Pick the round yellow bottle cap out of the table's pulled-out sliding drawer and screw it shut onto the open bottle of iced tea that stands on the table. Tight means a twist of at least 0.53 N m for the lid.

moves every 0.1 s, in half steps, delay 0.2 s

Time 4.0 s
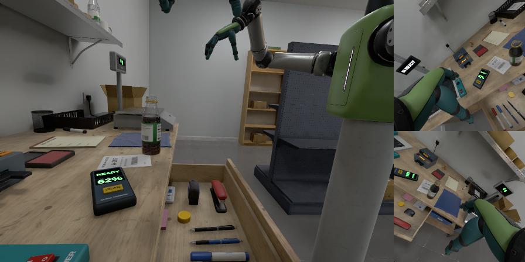C512 R523461447500600500400500496096t515488623i521606624m504606625r487607622l472604602e589449514 L500463333499600500600501505096t515512623i521394624m504394625r487393622l472396602e584437275

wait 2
Li501500500r500511501l500502501
Li502500500m501500500r500542494l502524507
Lm502500500r502564467l506554496
Li502500500r503552448l507562468
Lr502524454l504539454
Lr501504475l502513462
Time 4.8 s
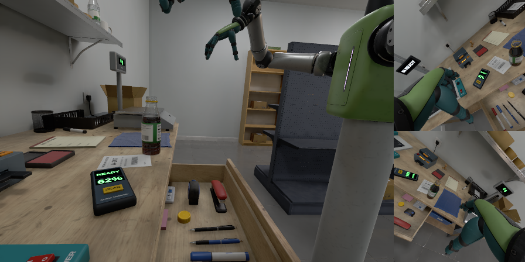C512 R523461447500600500400500496096t515488623i521606624m504606625r487607622l472604602e589449514 L499463333499600500600501505096t515512623i523395624m505394625r488435615l474421609e584437275

Ll500499483
Li500502501r500500496l501500495
R496506499496502502500 L504512504500504500500t500494501i500509501m500506500l501500498
R486516498487504505500 L512532508500510500500t500489501i500514501m500512500
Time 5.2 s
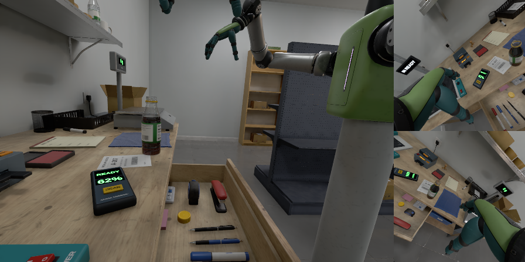C512 R523461447500600500400500496096t515488623i521606624m504606625r487607622l472604602e589448514 L499463333499600500600501505096t515512623i524395624m506394625r490460568l478461562e584437275

R474528495479506508500 L517554514500518500500t500488501i500512500m500512500l500500499
R467538491473508511500 L523574519500524500500t500487500i500510499m500512500
R463544490469510512500 L526584522500526500500t500488500i500504500m500511500
R460544490468510514500 L526584522500528500500t500494500i500505500m500505500
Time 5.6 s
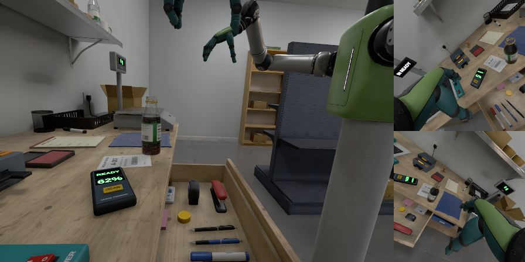C512 R519465446496599489400496500096t515488623i521606624m504606625r487607622l472604602e590456516 L502472335499600500600501495079t515501624i524409625m506405625r490460566l479461560e584450272

R462544491468510514500 L525584523500528500500t500496500m500505500
R463544490468510511500 L519584526501526499500t500496500i500504500m500501500
R463544490466510512500 L512584534500520500500t500488500i500506500m500505500r500500498l500499498
R463544490468510514500 L507582539t500497500i500502500m500502500r500501500l501500500e506516503
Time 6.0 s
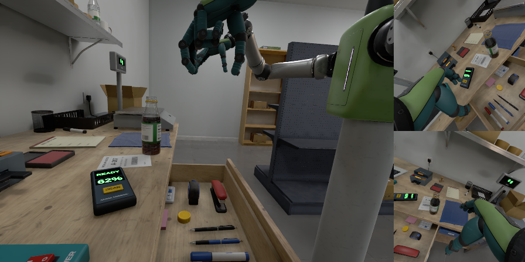C512 R511474443486594469401488508096t515488623i521606624m504606625r487607622l472604602e591467517 L507489339499600500597501477064t515493624i524414625m506413625r490460566l479461560e583474273

R463546490469510512500 L501580545500494500500t500502500i500499500m501501500r500500501e490492502
R463544490469510512500 L496574545501482499500l500500501e472508515
R463546490469510512500 L490572548501476499500e461558538
R463544490469510512500 L486570553500474500500
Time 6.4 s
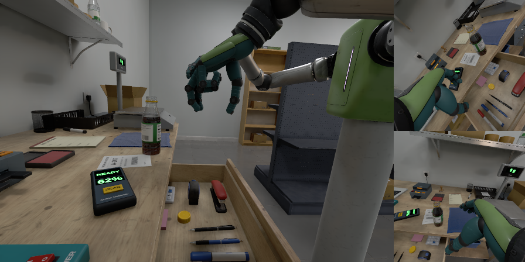C512 R501484439473581447404482521096t515488623i521606624m504606625r487607622l472604602e595485516 L509509348499600500596500472057t515488624i524417625m506416625r490460566l479461560e581482275

R461546488468510514500 L485572557500474500500
R463546490468510514500 L483570556500474500500
R464548488468510514500e513568463 L484574551500474500500
R461546488468510514500e512566456 L487578543500474500500
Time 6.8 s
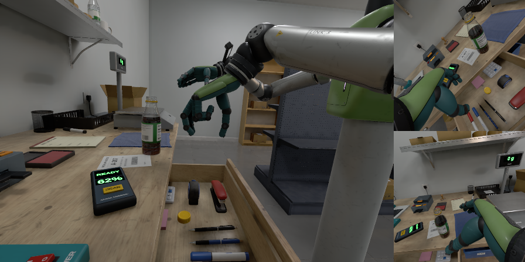C512 R493494437462563432408479532096t515488623i521606624m504606625r487607622l472604602e597500510 L506525360500600500600500491060t515490624i524416625m507416625r490460566l478461560e573502289

R463544487466510512500e513568446 L490584534500480500500
R469540490468512511500e514568439 L489586526
R474538489469512512500 L495590517
R477534489469510512500 L497588509
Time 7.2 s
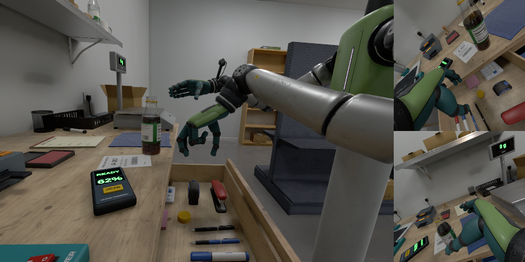C512 R485502434453544423412480542096t515488623i521606624m504606625r487607622l472604602e599510502 L503541368500600500600500507060t515490624i524416625m507416625r490460566l478461560e572512298

R473546485475508509500 L499590504
R461568474 L499592501
R459576467 L494584500
R469568468 L484570499
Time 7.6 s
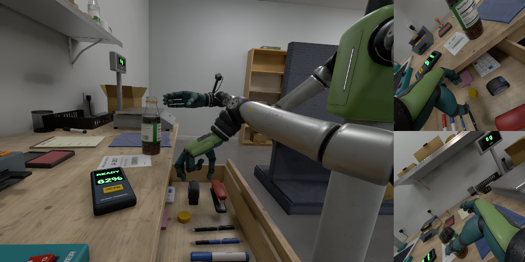C512 R479510431445522420417483553096t515488623i521606624m504606625r487607622l472604602e602523488 L502561370500600500600500507060t515490624i524416625m507416625r490460566l478461560e576519302

R481556474 L482554499
R488542481 L482538499
R491526489 L487522499
R496510496
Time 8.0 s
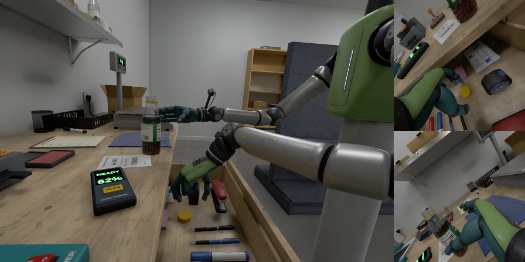C512 R472525424444521420417483553096t515488623i521606624m504606625r487607622l472604602e598524477 L499577370500600500600500507060t515490624i524416625m507416625r490460566l478461560e578523306

hold
L500500500
hold
R497502494 L499504499t500497500i500501500m500501500
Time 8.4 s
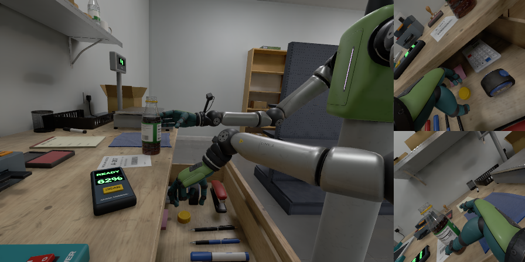C512 R471528423444521420417483553096t515488623i521606624m504606625r487607622l472604602e598524474 L498580370500600500600500507060t515490624i524416625m507416625r490460566l478461560e578524307

R490506482 L494508494t500492500i500504500m499504500r500500498l501500498
R481510468499502501500 L488516492500498500500t500497500i500501500m500501500r500500499l501500500
R475514457 L484522488t500501500i500501500e494498503
R473514453 L486524489m500499500r500500501e494498503
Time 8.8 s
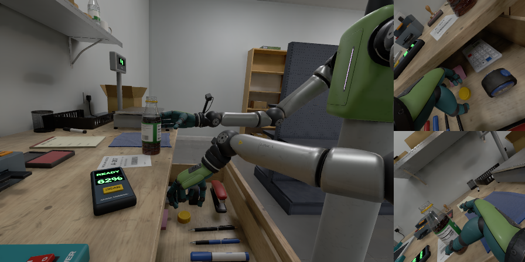C512 R469529420444521420417483553096t515488623i521606624m504606625r487607622l472604602e597523472 L497581369500600500600500507053t515486624i524418625m506418625r490460565l479461559e578524307

R472510460 L488522492
R478508468 L494518497
R484506476 L497514497
R490504485 L499510499
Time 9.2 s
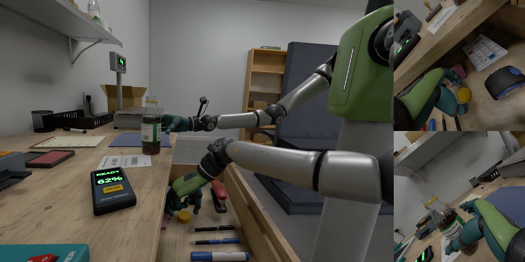C512 R463532410444520420417483554096t515488623i521606624m504606625r487607622l472604602e590518459 L494586367500600500600500508056t515488624i524418625m506417625r490460566l479461560e578525308

R494502492 L499506501
R497502497
hold
hold
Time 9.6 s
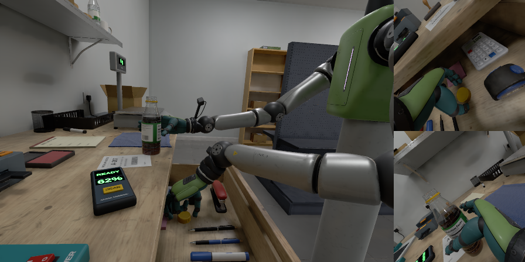C512 R461533408443520420418483554096t515488623i521606624m504606625r487607622l472604602e588516456 L494588367500600500600500508056t515489624i524418625m506417625r490460566l479461560e578525309

hold
Rt500505501i500495501m500495500r500495500l500497502 L501502499
L500506497
R501500499t500504501i500495501m500495500r500495500l500497502 L500508497
Rt500506500i500494500m500495500r500495500l500496502 L500510500
Rt500506500m500495500r500495500 L500510500
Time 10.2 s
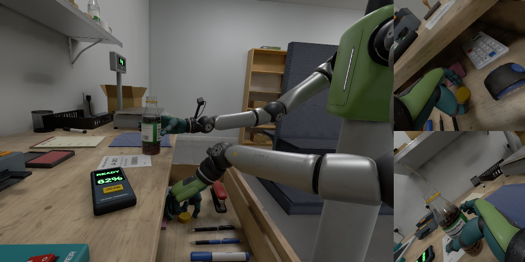C512 R461533408443520420418483554093t515493624i521600625m504602625r488602622l472601604e588516456 L494589366500600500600500508056t515489624i524418625m506417625r490460566l479461560e578525309

Ri500496500m500495500r500495500l500497502 L500510500
Rt500505500i500495500m500495500r500495500 L500500500
Rt500506500i500495500m500495500r500495500l500498501 L503498500
Rt500506500m500495500r500495500l501495502
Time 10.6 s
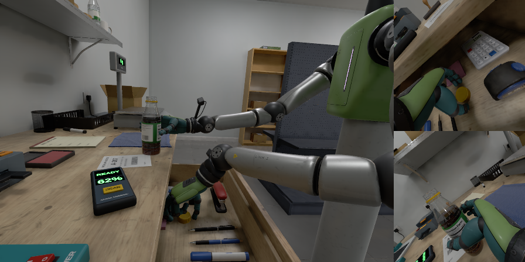C512 R461533408443520420418483554082t515499624i521595625m504596625r488596622l472598606e588516456 L493590366499600500600501508056t515489624i524418625m506419625r490460566l479461560e578526309

Rt500506500i500495500m500495500r500495500l500495502
Rt500505500i500495500m500495500r500495500
Rt500505500i500495500m500495500r500495500l500496501
Rt499500500i500495500m500495500r500495500l500493501
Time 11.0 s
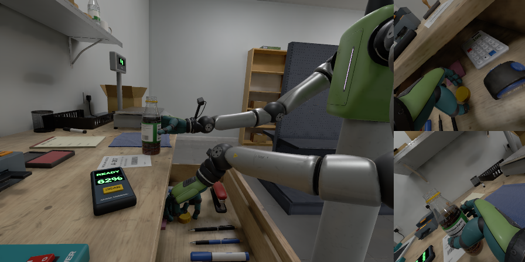C512 R461533408443520420418483554068t515506624i521588625m504589625r488589622l472592608e588516456 L494589366500600500600500508056t515489624i524418625m506418625r490460566l479461560e578526309

Ri500495500m500495500r500495500
Rt500499500i501500500m500495500r500495500l500494500
Ri500501500m500495500r500495500l500495500
Rm500495500r500495500l500495500
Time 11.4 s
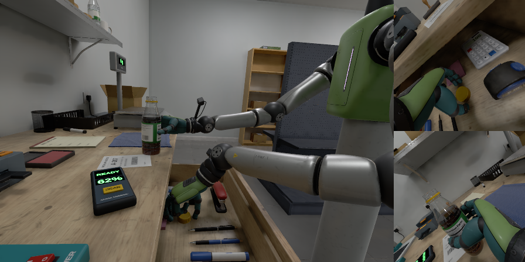C512 R461533408443520420418483554064t515505624i521585625m504584625r488584622l472585609e588516456 L494589367500600500600500508056t515489624i524418625m506418625r490460566l479461560e578526309

Rt500501500m499500500l500498500
Rt500509500i500495500m500498499
Rt501518499i500491500m500496499 L501500501t500495500i500505500m500505500
Rt501524498i500488499m500494499 L503500503t500489500i500511500m500511500
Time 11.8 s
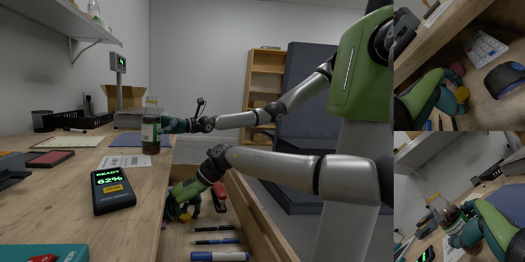C512 R461533408443520420418483554063t515506624i521585625m504582625r488579622l472580609e588516456 L494589366500600500600500508056t515489624i524418625m506418625r490460566l479461560e578526309

Rt501522498m500493499 L504500504t500488500i500512500m500512500
Rt501522498i500486499m500491499r500497500l500498500 Lt500489500i500512500m500512500
Rm501491499r500496500l500497500 Lt500492500i500505500m500505500
Rr500497500 L500502500t500497499i500502499m500501499
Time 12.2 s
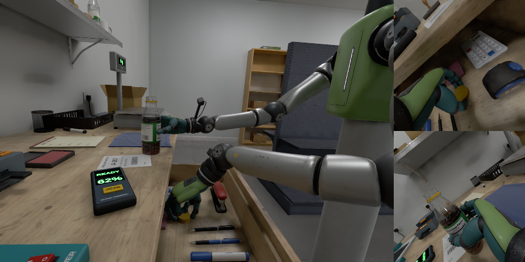C512 R461533408443520420418483554056t515511624i521583625m504580625r488578622l472580609e588516456 L494589367500600500600500508036t515479625i524429626m506429626r490460566l479461560e578526309

Rt501521497r500497500 Lt501488497i499504498m500504498r500500498l500500498
Lt502480495i499508498m500508497r500500497
Lt502479495i498510498m500509497l501500497
Lt502479495i498512498m500511497r500500497
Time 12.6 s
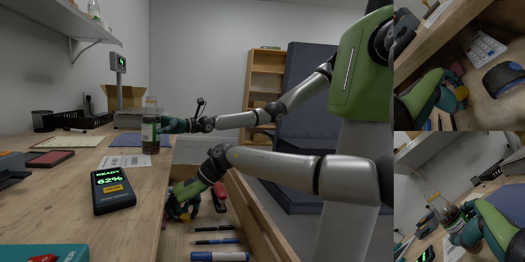C512 R461533408443520420418483554054t515511624i521582625m504579625r488576622l472577609e588516456 L494590367500600500600500508035t515479624i524429625m506429625r490460565l479461559e578526309

L500494500t502482496i499511498m499510497r500500497l501500498
L500484500t501485497i499509498m499508498l500500498
L504470498r500500497l500500498
L514454500m500507498l500500498
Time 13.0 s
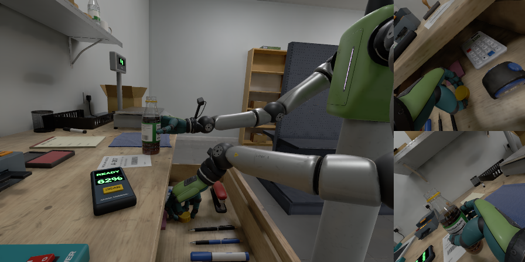C512 R461533408443520420418483554054t515511624i521582625m504579625r488576622l472577609e588516456 L494588367500600500600500508034t515478624i524430626m506430625r490460561l479460556e578525309

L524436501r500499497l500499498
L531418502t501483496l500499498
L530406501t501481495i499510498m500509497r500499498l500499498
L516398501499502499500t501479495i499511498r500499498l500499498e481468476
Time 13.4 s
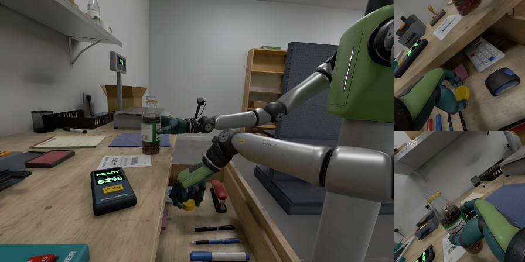C512 R461533408443520420418483554054t515511624i521582625m504579625r488576622l472577609e588516456 L499574368500600500600500508034t515478624i524430625m506430625r490459558l479460553e579522303

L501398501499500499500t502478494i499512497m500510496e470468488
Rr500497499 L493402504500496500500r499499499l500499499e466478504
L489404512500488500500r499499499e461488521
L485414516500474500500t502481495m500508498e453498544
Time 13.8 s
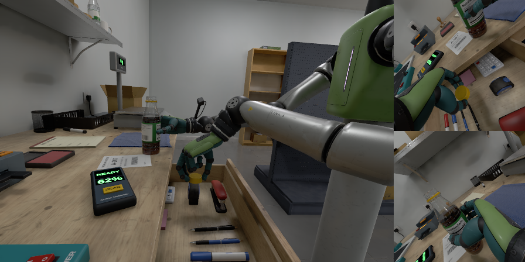C512 R461533408443520420418483554054t515511624i521582625m504579625r488576622l472577609e588516456 L501552368500600500600500509031t514477624i524429626m506433624r490458556l478459551e574516301

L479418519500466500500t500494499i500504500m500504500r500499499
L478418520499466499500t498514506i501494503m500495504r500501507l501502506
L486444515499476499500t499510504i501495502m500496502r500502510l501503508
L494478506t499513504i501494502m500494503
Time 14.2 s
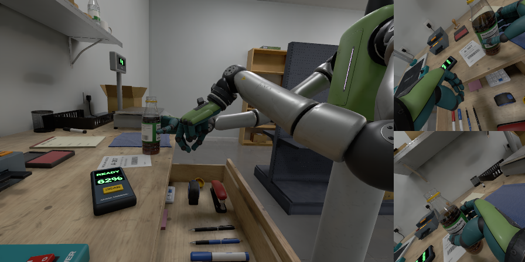C512 R461533408443520420418483554054t515511624i521582625m504579625r488576621l472577609e588516456 L497533372500600500595500531003t516459620i523441624m506441623r490458557l478459552e563516312

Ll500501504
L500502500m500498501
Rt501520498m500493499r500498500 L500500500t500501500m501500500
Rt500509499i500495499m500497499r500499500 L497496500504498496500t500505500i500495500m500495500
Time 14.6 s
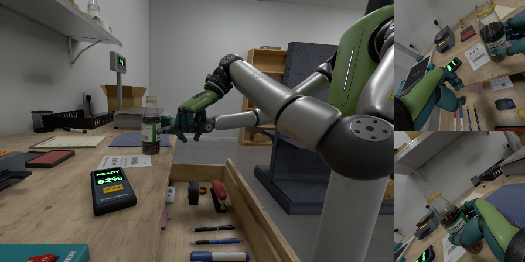C512 R461533408443520420418483554054t515511624i521582625m504579625r488576621l472577609e588516456 L496530373500600500593500536022t515471624i524435626m506435626r490460566l478461559e561516315

R501500501t500499500i500501500m500501500r500501500 L493492499508496488500t500510500i500489500m500489500
Rl500501500 L490488499512494481500t500515500i500484500m500484500
Rt500499500i500502500m500502500r500502500l500502500 L486482498518490475500t500514500i500486500m500486500
Rt500499500i500502500m500502500r500502500l500503500 L486480498520488473500e476482513
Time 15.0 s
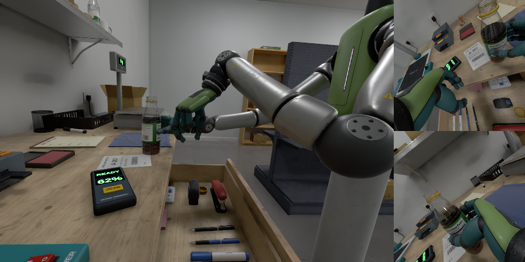C512 R461533408443520420418483554057t515509624i521583625m504580625r488577622l472577609e588516456 L495529373506600504592493537035t515478624i524428626m506428626r490460566l478461560e560515316

Rt500498500i500503500m500503500r500503500l500504500 L484482499522490471500e472466501
Rt500493500i500508500m500510500r500513500l501511500 L483482498520490473500e471458492
Rt500487500i500513500m500515500r500517500l500515498 L484480496520488473500e473456491
R504498507t500485500i500515500m500518500r500518500l500516495 L484480496520488470500e474456489
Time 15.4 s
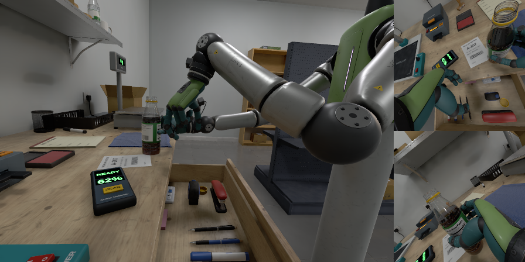C512 R461533408443520420418483554065t515506624i521587626m504585626r488582622l472584610e588516456 L492524373527593523584465542058t515489624i524417626m506417626r490460566l478461560e553509318

R510496515t500486498i500511499m500516499r500518500l500511495 L484482496520490470500e477456489
R518494528i500507499m500510500 L486482498520490473500e481460491
R528490537t500496499i500503499m500505500l500507497 L486484498520490473500e483462492
R539488546501500499500l499507497 L486482498522488471500e481460493
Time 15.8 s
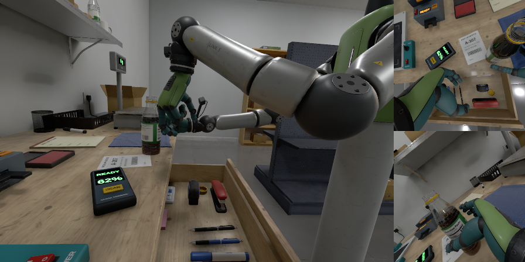C512 R463532410443520420418483554096t515490624i521602625m504603625r487603622l473597606e590518458 L490520373542582538571444542058t515489624i524417626m506417626r490460566l478461560e549502316

R549490544504500496500 L487484499520488473500e484462496
R550490531510502490500e544530550 L486484498520490473500e484464499
R541492517515504484500 L486484498522490471500e484466502
R537494507518504481500 L487484499522488471500e486468503
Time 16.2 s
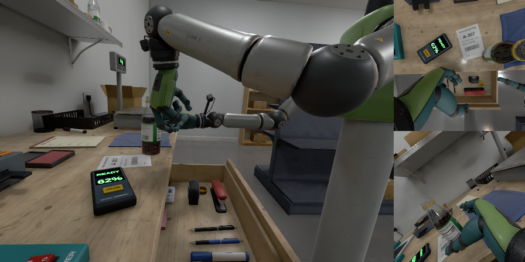C512 R474530420444526422418484554096t515487623i522605624m504606626r487607622l472603603e601527471 L487515373555561557551421535058t515490624i524417626m506417626r490460566l478461560e544491315

R541494503522504480500 L487484499519488471500e486468506
R544494500522504480500 L487484499519488471500e486472509
R542496499521504478500 L489486497520490473500e488484516
R540496499519504480500 L490486499519490474500e488490519
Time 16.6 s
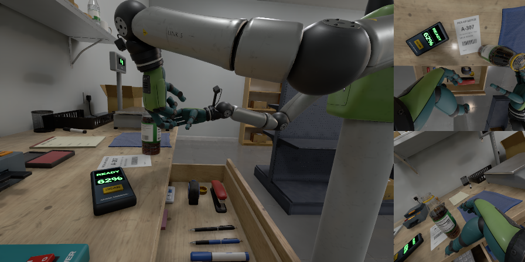C512 R483529422446546429418489555096t515488623i522605624m504606626r487607622l472603603e605529476 L484511373560538570529408525058t515490624i524417626m506417626r490460566l478461560e541484316

R535498500517502483500 L492488500516492477500e489488517
R527498501512502487500 L492490500514492483500e490488513
R518498501510502490500 L494494500510494487500
R511498500 L499496499505498491500
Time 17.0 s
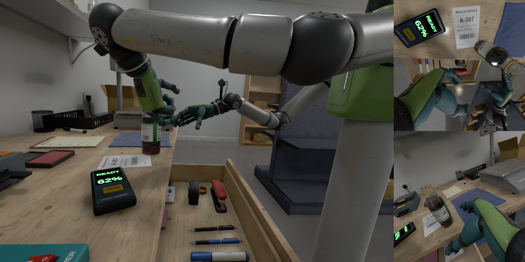C512 R490529422451560437418492556096t515488623i522605624m504606626r487607622l472603603e606529478 L482507373560519577513402514058t515489624i524417626m506417626r490460566l478461560e539482319

R504500498
hold
hold
hold
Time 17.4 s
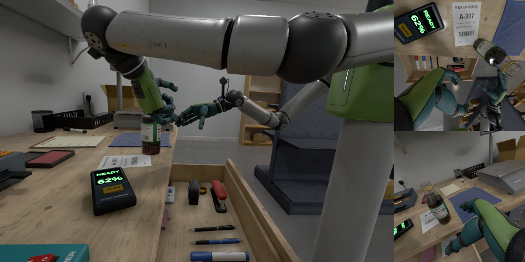C512 R493529422452563439418493557096t515488623i522605624m504606626r487607622l472603603e606529478 L482506373560513579507401511058t515489624i524417626m506417626r490460566l478461560e538482321

hold
Rr500492501l500499501
Ri501500500m501500500r500459495l502477506
Ri502500500m502500500r502436468l506447496
Rr503446448l507439469
Rr502474451l504461452
hold
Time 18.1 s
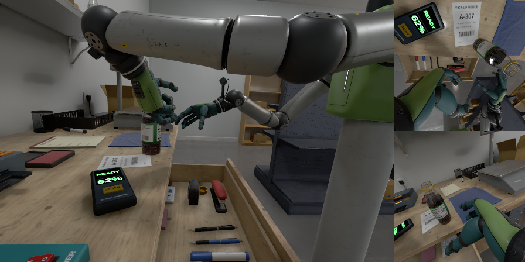C512 R493529422452563439418493557096t515487623i523604625m506606626r488552606l476564606e606529478 L482507373560513579507401511058t515489624i524417626m506417626r490460566l478461560e538482321

Rr500500492l500500483
Rt500501500i501500500m500499500r500500497l501500496
R503504497506500497500t500506502i500494501m500494500l501500498
R507514493511502491500t500511501i500489500m500488499
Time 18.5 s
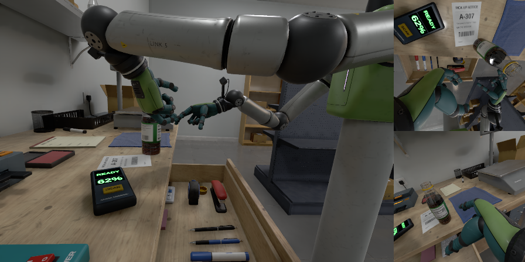C512 R493529422452563439418493557096t515487623i523604625m506606626r490540568l478539562e606529478 L482507373560513579507401511058t515489624i524417626m506417626r490460566l478461560e538482321

R511524486515504484500t500515501m500489500
R517532483521506478500t500512500m500488500
R519536480526506475500t500505500i500500499m500494500e474486478
R519536477526504475500t500504500i500495500m500495500e468478484
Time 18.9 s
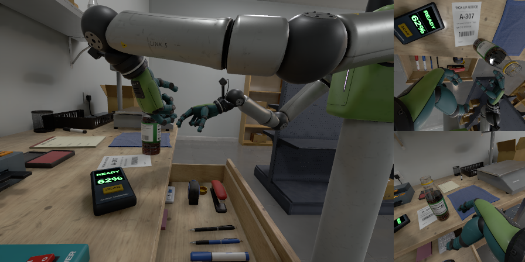C512 R494532420456570444418494558081t515498625i523592626m506596625r490540566l479539560e604529476 L482507373560513579507401511058t515489624i524417626m506417626r490460566l478461560e538482321

R519538477525504474500t500504500i500497500m500499500e463470487
R519538480525506474500t500511500i500495500m500497500r500501498l500500498e460466487
R519540480525506474500t500501500i500499500m500499500r500501500l500500499e459462483
R518538478526506475500t500507500i500495500m500494500r500500499l500500499e457460476
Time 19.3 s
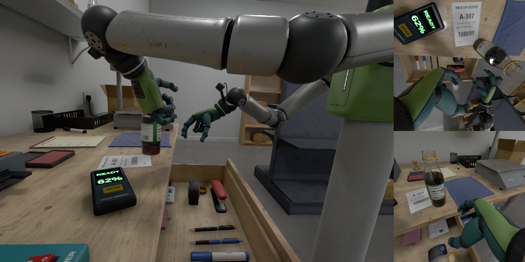C512 R499542416471588463420499561067t515507625i523589625m506589625r490540566l479539560e596523471 L482507373560513579507401511058t515489624i524417626m506417626r490460566l478461560e538482321

R515538481528506474500t500495500i501500500m500499500r500500501l500500501e458458469
R512536484525504474500e461458463
R512544484521504478500i500502500e469464468
R514560485514504485500e478474477
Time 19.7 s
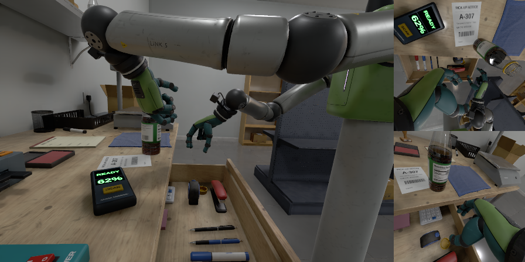C512 R503550413486597481423501564059t515511625i524585625m506585625r490540565l478539559e589516467 L482507373560513579507401511058t515489624i524417626m506417626r490460566l478461560e538482321

R511572488508502491500e487482485
R506572494e491488492
R501560499e493490496
R500546500e496494496
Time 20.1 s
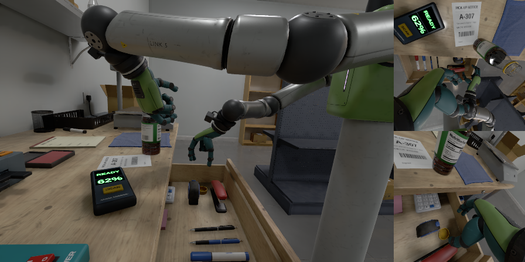C512 R507565410497600493425503567066t515506625i524587625m506587625r490540566l478539560e583509461 L482507373560513579507401511058t515489624i524417626m506417626r490460566l478461560e538482321

R500530500
R500516500
R501508499
hold
